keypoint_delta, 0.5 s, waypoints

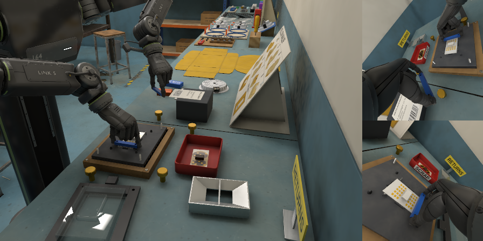R -154 424 668, 0 100 0, 96 0 -26, 44, tips 13 1 105, 13 78 107, 6 37 53, -8 35 48, -18 34 44. L -77 357 877, 0 100 0, -50 0 86, 43, tips 13 -1 104, 12 -76 105, 6 -38 53, -8 -36 47, -18 -35 43. Base. Camera 473, 0 47 88, 100 1 0

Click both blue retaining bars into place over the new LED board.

R500497500496500502504500499t500498500i500501500m500500500r500500500l500500500 L500500500508500487492500513t500483500i501516500m500500501r500500500l500500500 B500500500
